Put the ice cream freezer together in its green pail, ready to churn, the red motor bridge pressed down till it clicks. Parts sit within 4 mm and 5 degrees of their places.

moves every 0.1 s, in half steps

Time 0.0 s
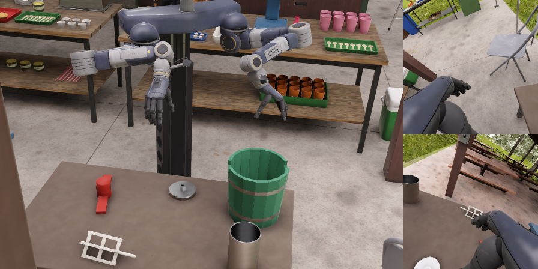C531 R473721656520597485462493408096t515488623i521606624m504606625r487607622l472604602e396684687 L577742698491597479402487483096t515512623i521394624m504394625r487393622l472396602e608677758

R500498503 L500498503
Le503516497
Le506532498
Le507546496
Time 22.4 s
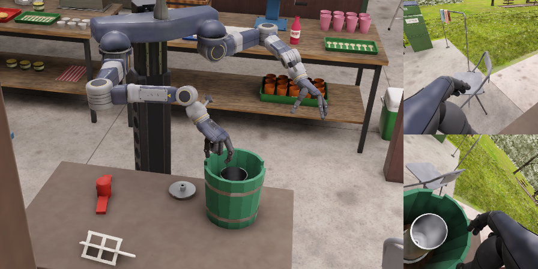C531 R520736611504599485584489448058t515509625i524581626m506582625r490540567l479539559e419693639 L611731685482583448407503536096t515512623i521394624m504394625r487393622l472396602e579692799

R430498453485532495500t500509500i500488500m500488500
R428500451483532493500t500509500i500495500m500495500e449500505
R428502451483534493500t500509500i500496500m500495500e456498507 Le503502497
R430500450485534495500t501511498i499492499m500493498r500501498l500500499e463504506
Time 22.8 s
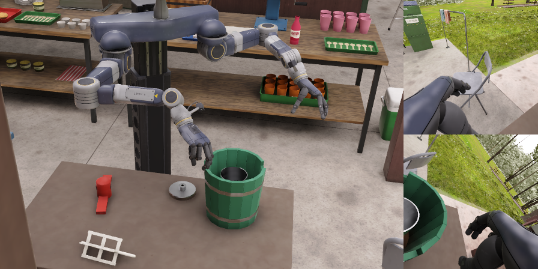C531 R505736599503596472568478430038t515520625i524572626m506573625r490540566l479539559e407692641 L611731685482583448407503536096t515512623i521394624m504394625r487393622l472396602e579692799

R430500450485532495500t500501500i500498500m500498500r500501500l501500500e466508506
R431500451486532493500t501509498i500496499m500496499r500500499e467512508 Le503500495
R428500451486534493500t500498500i500503500m500502501r500500501l500500501e473514508
R428502451483532493500e475518508
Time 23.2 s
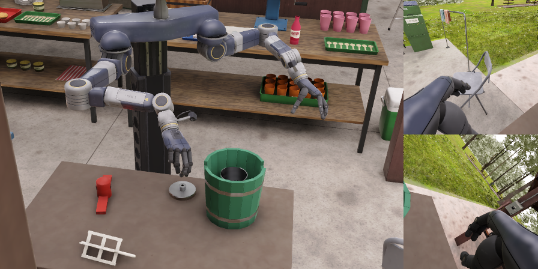C531 R489736587499592461547466418030t516525624i524569625m506570625r490540566l479539560e399695642 L611731685482584448407503536096t515512623i521394624m504394625r487393622l472396602e579692799

R431504451483532493500t499496501e480518507
R434512452485534495500e488522505
R436522455485534495500e495532504
R439534458485532495500e498536504
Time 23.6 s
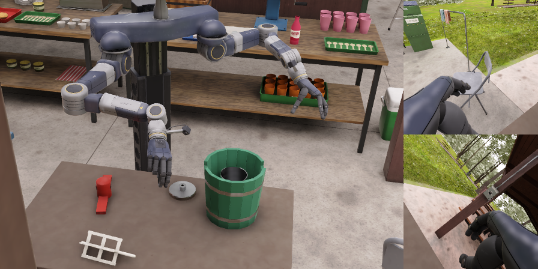C531 R474740576492587452523455414034t515522624i523571625m506571625r490540566l478539560e395700644 L611731685482584448407503536096t515512623i521394624m504394625r487393622l472396602e579693799

R442548458485532495500e504542505
R447562461483532493500e514550504
R451578466483532493500e522556504
R457588472485532495500e531560505
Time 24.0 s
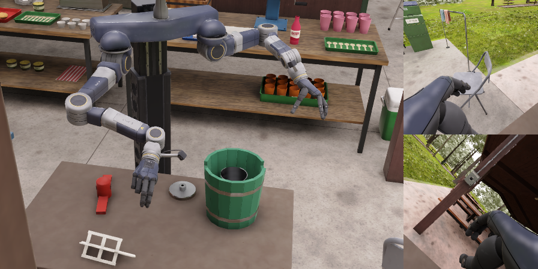C531 R463755567483582445500444417034t515522625i523571625m506571625r490540566l478539560e397711645 L611731685482584448407503536096t515512623i521394624m504394625r487393622l472396602e579693799

R466594476488528495500e541562507
R470596478488526495500e548560509
R473592481489524496500e552554511
R478578487492520497500e549544510
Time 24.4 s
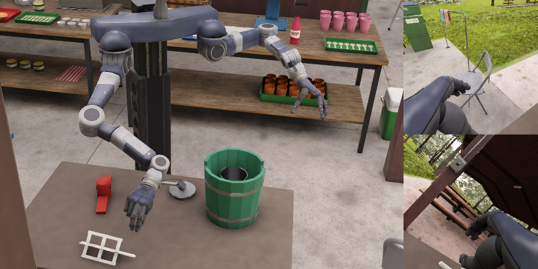C531 R456776562475578442482437424034t515522625i523571625m506571625r490540566l478539560e407724647 L611731685482584448407503536096t515512623i521394624m504394625r487393622l472396602e579693799

R484558490493514498500e540532510
R488534495496508498500e527518506
R494514500
hold
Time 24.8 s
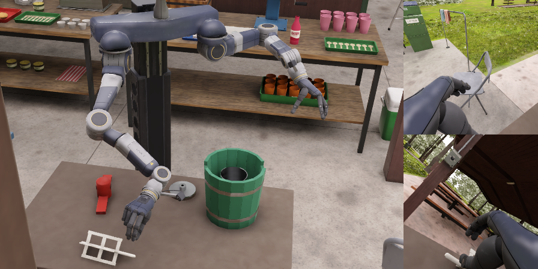C531 R454783561472576441478436427034t515522625i523571625m506571625r490540566l478539560e413729649 L611731685482584448407503536096t515512623i521394624m504394625r487393622l472396602e579692799

hold
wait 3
R501498502
hold
hold
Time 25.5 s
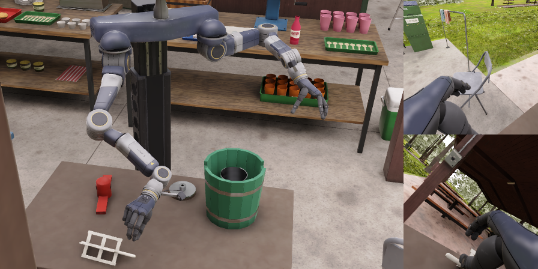C531 R455783561473576442478436427034t515522625i523571625m506571625r490540566l478539560e413729649 L611731685482583448407503536096t515512623i521394624m504394625r487393622l472396602e579692799

hold
R495520494t500504499m500499499
R491540487499500498500t501513497i500495499m500494498r500500498l501500498
R488550484t500504500i500499500m500499500r500500499l501500500
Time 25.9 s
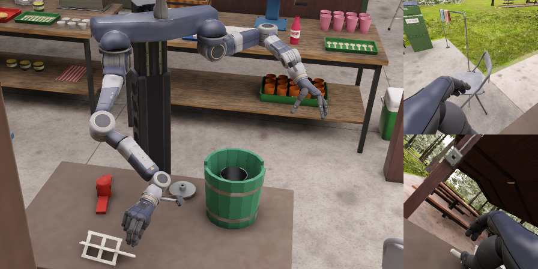C531 R454789559473576441477436427024t515530623i523569625m506568624r490540566l479539559e416730649 L611731685482584448407503536096t515512623i521394624m504394625r487393622l472396602e579692799

R488550484t501511498i500495499m500495499r500500498l500501499
R488540484t500495501i500500501m500501501r500500501l500500501
R491526487
R493512492
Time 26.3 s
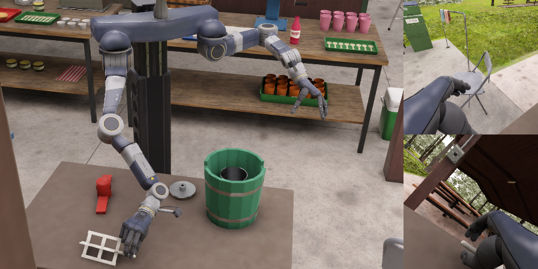C531 R452797556473576441477436427026t515527624i523568625m506568625r490540566l479539560e422734651 L611731685482584448407503536096t515512623i521394624m504394625r487393622l472396602e579692799

hold
hold
hold
Rt500503501i500495500m500496500
Ri500494500m500495500
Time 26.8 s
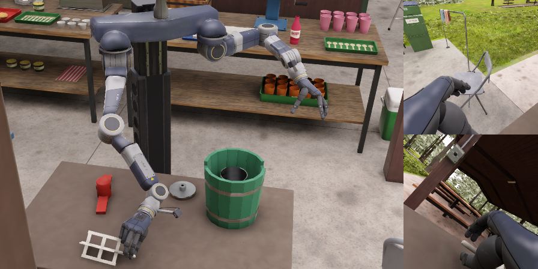C531 R452797555473576441477436427024t515527624i523566626m506566625r490540566l479539560e423734651 L611731685482584448407503536096t515512623i521394624m504394625r487393622l472396602e579692799

Rt500504500i500494500m500495500
Rt500505500i500494500m500495500
Rt500505500i500494500m500495500
Rt500505500i500494500m500495500
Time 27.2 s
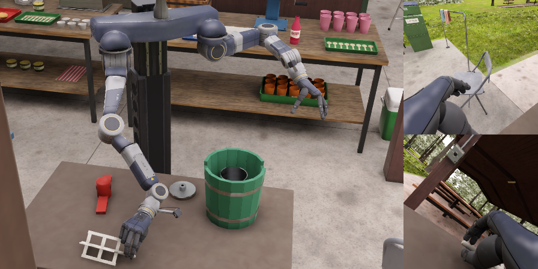C531 R452797555473576441477436427012t516532625i524558626m506560625r490540566l479539560e423734651 L611731685482583448407503536096t515512623i521394624m504394625r487393622l472396602e579692799

Rt499505500i500494500m500495500
Rt499505500i500494500m500495500
Rt500500499i500498499m500495500
Rt500505498i499496498m500499499
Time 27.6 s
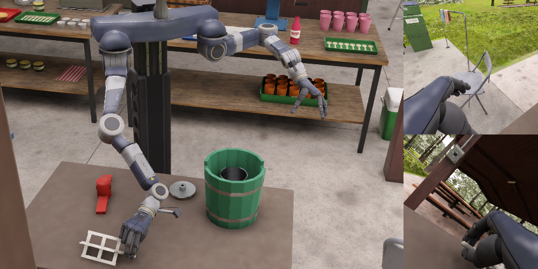C531 R452797555473576441477436427007t515533625i524555626m507556626r490540566l479539560e423734651 L611731685482583448407503536096t515512623i521394624m504394625r487393622l472396602e579692799

Rt501513496i499494497m500497497r500500498l500501498
Rt502519494i498491497m499494496r500500497l501500497
Rt502519494m499493497r500500497l501500497
Ri498490497r500500497l501500497
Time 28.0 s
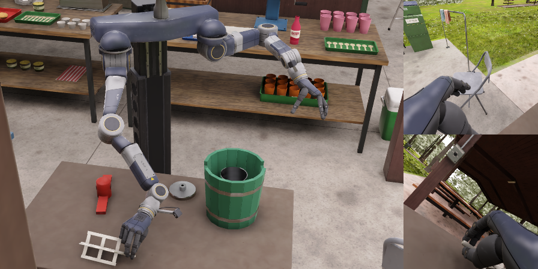C531 R452797555473576441477436427005t515536624i524555626m506556625r490540563l479539557e423734651 L611731685482584448407503536096t515512623i521394624m504394625r487393622l472396602e579692799

Ri498490496r500500497
Rr500500497l500500498
Rr500500497l500500498
R497496503499502498500
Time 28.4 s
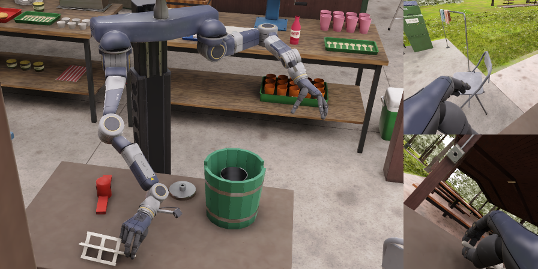C531 R452797555473576441477436427005t515536624i524554626m506556625r490540560l479539554e423734651 L611731685482584448407503536096t515512623i521394624m504394625r487393622l472396602e579692799

R494486502498502491500r500501497l500501498
R490474504496500483500
R483462504492498475500e441486493
R480452507489498470500m500493496r500501499l500501499e432484495
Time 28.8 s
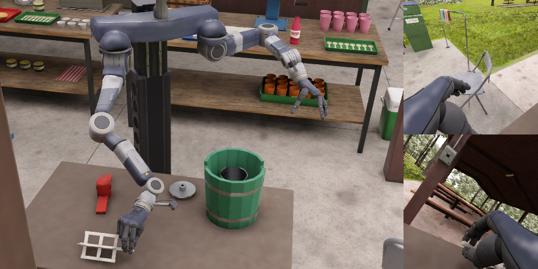C531 R450790556484576437468436430005t515536624i524554626m506556625r490541557l479540552e414732651 L611731685482583448407503536096t515512623i521394624m504394625r487393622l472396602e579692799

R477450510490500467500e429488504
R477450510490500464500e433492511
R477452510490498464500r499501499l500501499e437496516
R474454510490498464500e441498520
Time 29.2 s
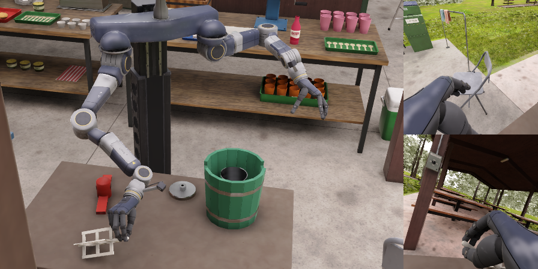C531 R446780558505573431451442435005t515536624i524554626m507556625r490542556l478542551e399730653 L611731685482583448407503536096t515512623i521394624m504394625r487393622l472396602e579693799

R471458509490498464500e444502525
R471462509487498464500e449504526
R471466512488498465500
R471468512490496464500
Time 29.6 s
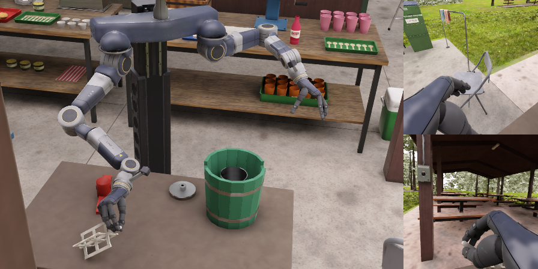C531 R440771560525562426437452439005t515536624i524554626m507556625r490542556l478542551e386731659 L611731685482583448407503536096t515512623i521394624m504394625r487393622l472396602e579693799

R470472511490496464500
R470476511490496464500e469536553
R468478509491496463500e483556565
R467482510491496463500e494560569
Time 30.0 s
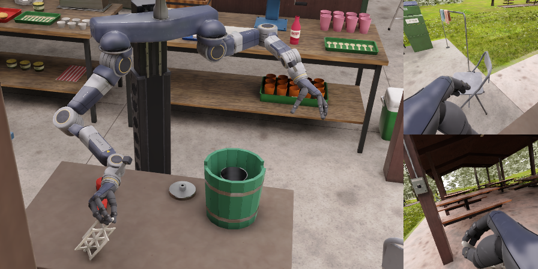C531 R434765561544547423427468439005t515536624i524554626m507556625r490542556l478542551e379739671 L611731685482584448407503536096t515512623i521394624m504394625r487393622l472396602e579693799

R470480511491496465500e504556568
R474472510492494467500e511550562
R489442512495490476500e501526541
R506410516495484486500t503518494m499493497r500501500e474486510
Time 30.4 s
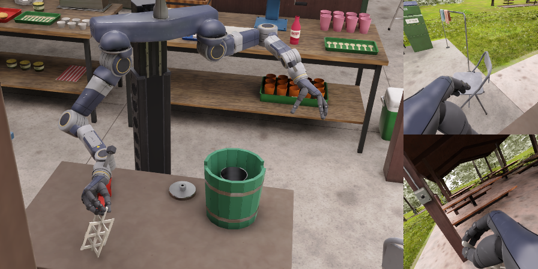C531 R432754564557532424426481436005t515536624i524554626m507556625r490542556l478542551e380748684 L611731685482584448407503536096t515512623i521394624m504394625r487393622l472396602e579692799

R517396517498482494500e452448481
R523396514502482499500e446426465
R526396515503482500500e450414461
R527396516501482502500e454406463
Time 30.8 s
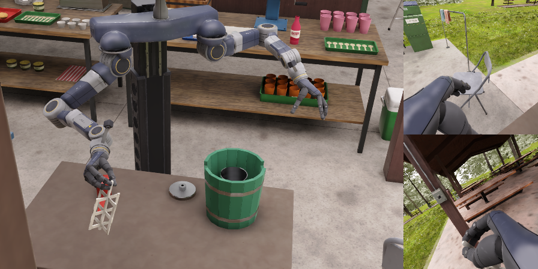C531 R437731567567531433435482426005t515536624i524554626m506556625r490543556l478542551e368734678 L611731685482584448407503536096t515512623i521394624m504394625r487393622l472396602e579693799

R527396516500484500500e463400466
R530398519500484500500e471398470
R539404524501482502500e482406473
R553414531501482502500e495416473
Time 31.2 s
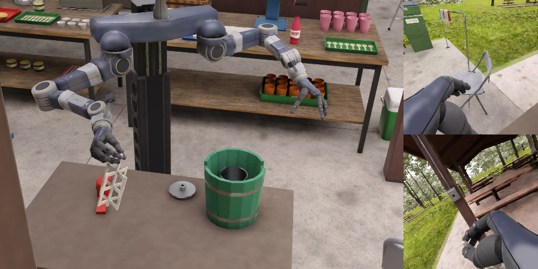C531 R446709572575532443446482418005t515536624i524555626m506556625r490543556l478542551e362712672 L611731685482584448407503536096t515512623i521394624m504394625r487393622l472396602e579693799

R568430539500484500500e505432472
R579448545499486498500e519458467
R587470548500490500500e530482461
R592486550500492500500e543502455
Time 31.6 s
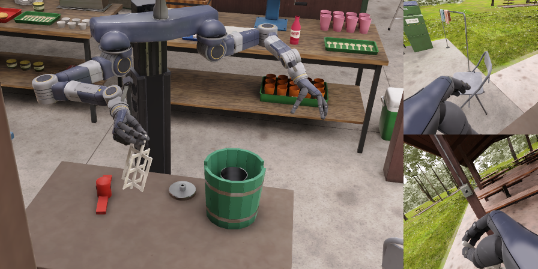C531 R465700582580533450454482413005t515536624i524555626m506556625r490543556l478542551e365701664 L611731685482584448407503536096t515512623i521394624m504394625r487393622l472396602e579693799

R593494552499492498500e551506452
R591500553500492500500e557510453
R591502553500492500500e563510453
R593500554500492500500e573504452
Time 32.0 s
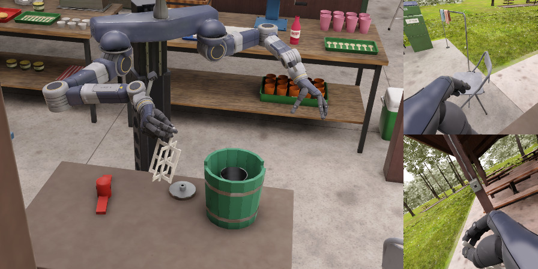C531 R486700594583532455459482411005t515536624i524555626m506556625r490543556l478542551e377703654 L611731685482584448407503536096t515512623i521394624m504394625r487393622l472396602e579692799

R593502554500494500500e574502454
R593502552499494498500e582500457
R593502552500492500500e588500463
R591500553500492500500e593498469
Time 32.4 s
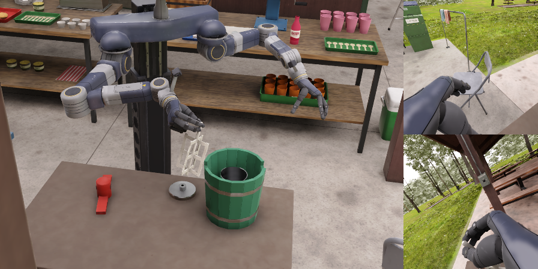C531 R507701605586533460464482409004t515536624i524555626m506556625r490543556l478542551e395703644 L611731685482584448407503536096t515512623i521394624m504394625r487393622l472396602e579693799

R591500553500494500500e594496474
R591502553500494500500t504518493i497490496e598498481
R591500553500492500500e597498490
R590500551500492500500e595496497
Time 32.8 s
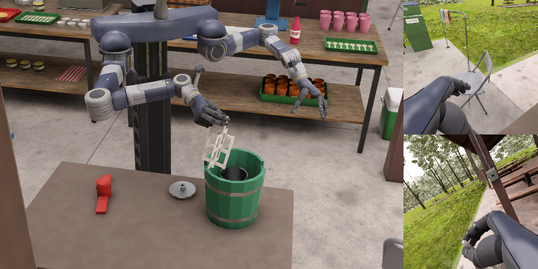C531 R529701617587533464468482407004t516536624i524555626m506556625r490543556l478542551e417703640 L611731685482584448407503536096t515512623i521394624m504394625r487393622l472396602e579693799

R583506550499494498500e590500503
R574516545499494498500e576508508
R549526529e553530512
R522534516500498500500e527548513
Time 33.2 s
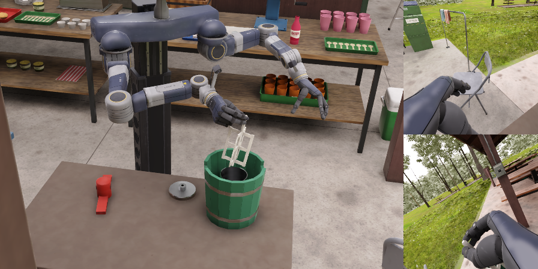C531 R543706625589532467471482406004t516536624i524555626m506556625r490543556l478542551e434705642 L612731685482583448407503536096t515512623i521394624m504394625r487393622l472396602e579692799

R505522506
hold
hold
hold
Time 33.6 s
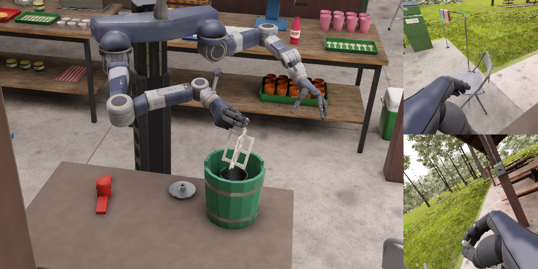C531 R544708625589532467472482406004t516536624i524555626m506556625r490543556l478542551e435709642 L611731685482584448407503536096t515512623i521394624m504394625r487393622l472396602e579692799

hold
R496498501
R493506501
R490518501501500502500t502517494
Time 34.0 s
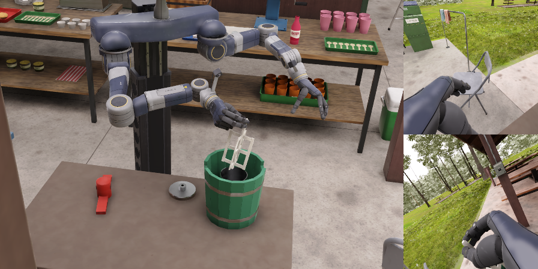C531 R544709626589532467472482406004t516536624i524555626m506556625r490543556l478542551e434710643 L611731685482583448407503536096t515512623i521394624m504394625r487393622l472396602e579692799

R489526502501500504500
R489530502
R491528502e497530508
R496522501e498534510
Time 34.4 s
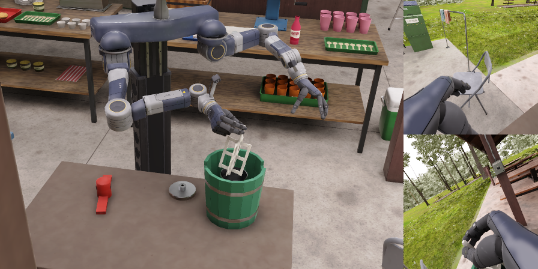C531 R542716626588534467472482406004t516536624i524555626m506556625r490543556l478542551e433715643 L611731685482583448407503536096t515512623i521394624m504394625r487393622l472396602e579692799

R496518501501500502500e499526508
R496518501e500516506
R496512501e500508503
R497504500
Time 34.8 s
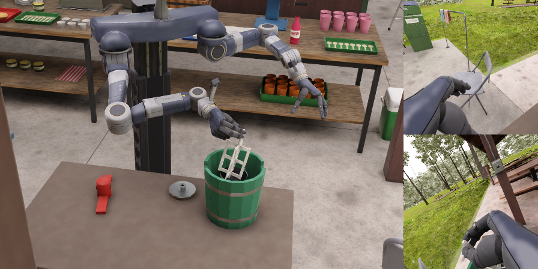C531 R542719626588535468472482406004t516536624i524555626m506556625r490543556l478542551e432719645 L611731685482583448407503536096t515512623i521394624m504394625r487393622l472396602e579693799

hold
hold
hold
hold
hold
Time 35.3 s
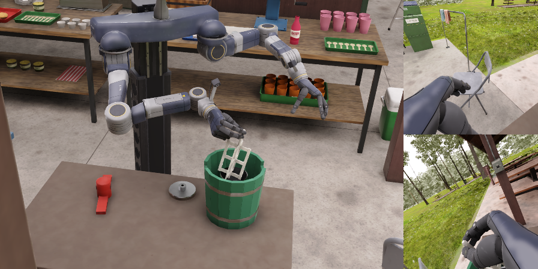C531 R542719626588535468472482406004t515536624i524555626m506556625r490543556l478542551e432719645 L611731685482583448407503536096t515512623i521394624m504394625r487393622l472396602e579693799

R494498502
hold
R496498501
hold
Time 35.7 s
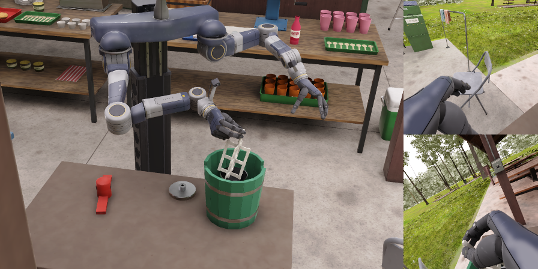C531 R542719626588535468472482406004t515536624i524555626m506556625r490543556l478542551e432719645 L611731685482583448407503536096t515512623i521394624m504394625r487393622l472396602e579693799

hold
R507500505
R515502508
R519502510500502497500
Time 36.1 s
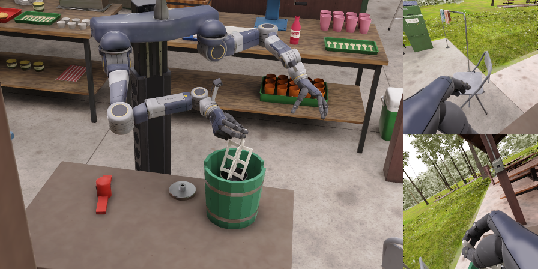C531 R544720627588535468472482406004t515536624i524555626m506556625r490543556l478542551e434719645 L611731685482584448407503536096t515512623i521394624m504394625r487393622l472396602e579693799

R516502510502502496500
R504502505503500492500
R489502496505500488500
R481502493505500485500e477534510
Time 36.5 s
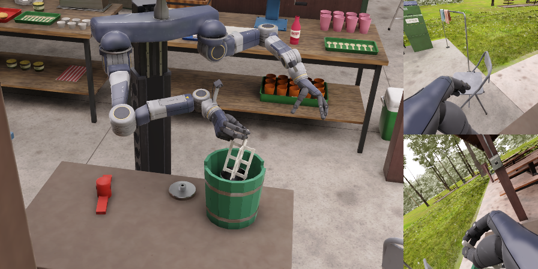C531 R545720627590529468470487405004t515536624i524555626m506556625r490543556l478542551e435722646 L611731685482583448407503536096t515512623i521394624m504394625r487393622l472396602e579693799

R476502491507500483500e473542515
R475502493507500483500e471540515
R475502493505500485500e472538517
R475508493505498488500e473538518
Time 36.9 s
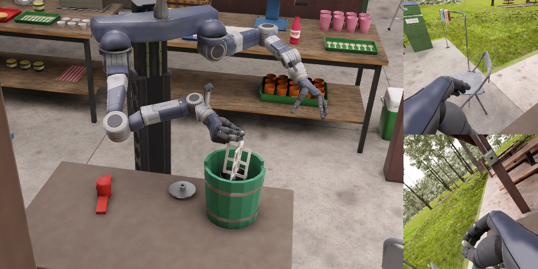C531 R540721625593520469470496405004t515536624i524555626m506556625r490543556l478542551e429731650 L611731685482583448407503536096t515512623i521394624m504394625r487393622l472396602e579692799

R476512491505500488500e475536520
R479516492503500492500e480534520
R485516498502500496500e485528519
R490510501e492516512
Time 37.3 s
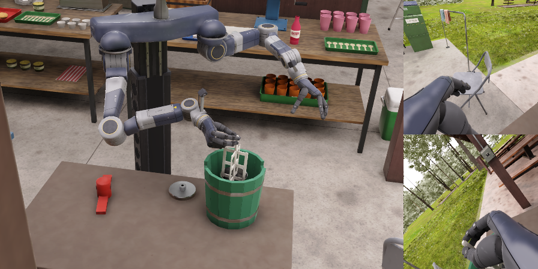C531 R537725623594516470470499405004t515536624i524555626m506556625r490543556l478542551e424738654 L611731685482584448407503536096t515512623i521394624m504394625r487393622l472396602e579692799

Re498504504
hold
hold
R496516498504500505500e501516510
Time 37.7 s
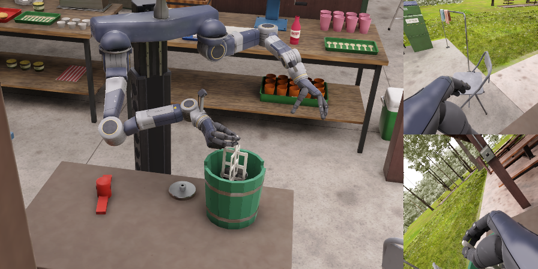C531 R537725623594517470470499405004t515536624i524555626m506556625r490543556l478542551e424739655 L611731685482583448407503536096t515512623i521394624m504394625r487393622l472396602e579692799

R496534498506500510500e501526520
R497536500507500518500
R497528500508500525500
R497524500509500529500
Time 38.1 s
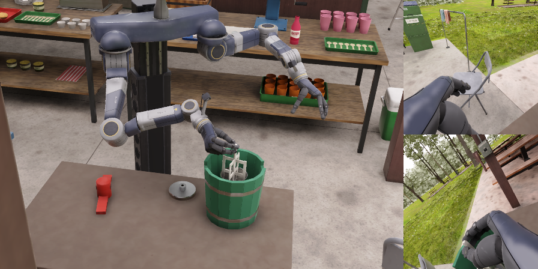C531 R536733623590533471469501405004t515536624i524554626m506556625r490543556l478542551e425741656 L611731685482583448407503536096t515512623i521394624m504394625r487393622l472396602e579692799

R500520500509500529500
R500518500509500529500
R498518501511500530500t501517494m499492496
R497518500509500532500e527466482
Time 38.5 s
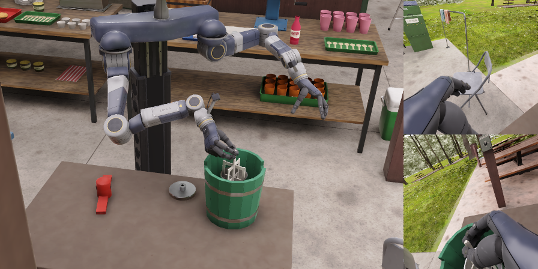C531 R536739623580555475469501405003t515537624i523553625m506556625r490543556l478542551e429736653 L611731685482583448407503536096t515512623i521394624m504394625r487393622l472396602e579692799

R500520500508500530500e530466482
R502524499509500529500
R501526502511500530500i499493498m500491496
R501526502509500532500
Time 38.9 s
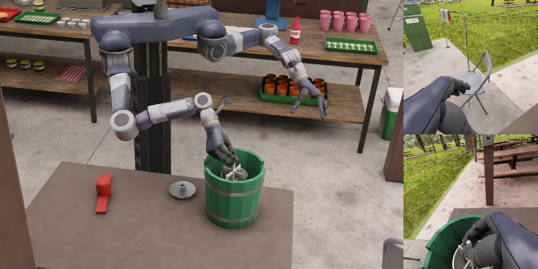C531 R537746623565573480469501405001t515538624i524551625m506556625r490543556l478542551e436729650 L611731685482584448407503536096t515512623i521394624m504394625r487393622l472396602e579693799

R502526499509500529500
R500526500507500523500
R498526501506500516500
R498524501502500509500t500510497i499499500m500492496
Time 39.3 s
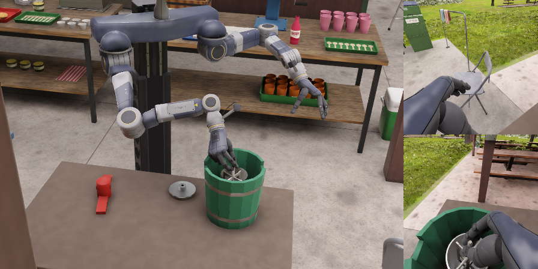C531 R537752623552584484469501405000t516538624i524550625m506557625r490543556l478542551e442727650 L611731685482583448407503536096t515512623i521394624m504394625r487393622l472396602e579693799

R497520500
R497512503t499510497
Ri499498499e499496498
hold
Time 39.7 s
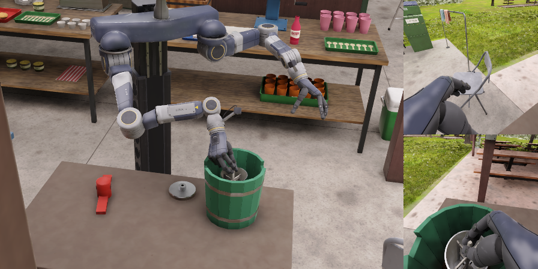C531 R537755623552584483469500405001t516538624i523550625m507556625r490543556l478542551e442727651 L611731685482584448407503536096t515512623i521394624m504394625r487393622l472396602e579692799

hold
Rt499508497i500499499m499494497
Rt500503499i500499500m500498499
Rt500499500i500501500m500501500
Rt500498500i500502500m500502500
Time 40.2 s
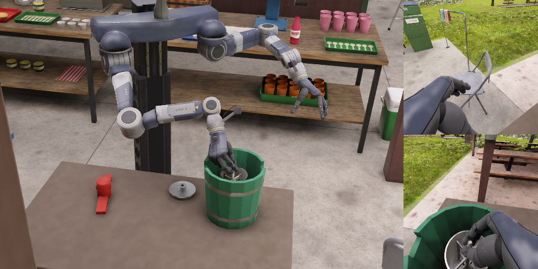C531 R537755623552584483469500405002t516537624i523551625m507558626r490543556l478542551e442727651 L611731685482583448407503536096t515512623i521394624m504394625r487393622l472396602e579692799

Rt500497500i500504500m500503500
Rt500496500i500505500m500504500
Rt499493500i500511500m500506500r500499502l500498503
Rt499495500m500504500r500498506l500499503
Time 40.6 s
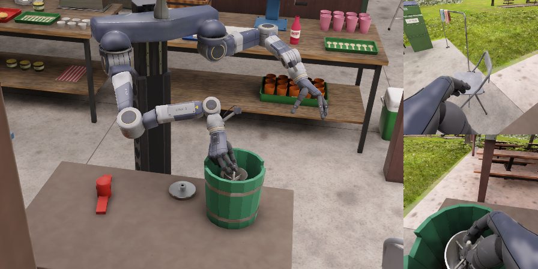C531 R537755623552584483469500405012t516532624i523557625m507562626r490543557l478542551e442727651 L611731685482583448407503536096t515512623i521394624m504394625r487393622l472396602e579692799

Rr500499504l501498506
Ri501503501l501500504
Rr500500502l500500503
Rl500500502
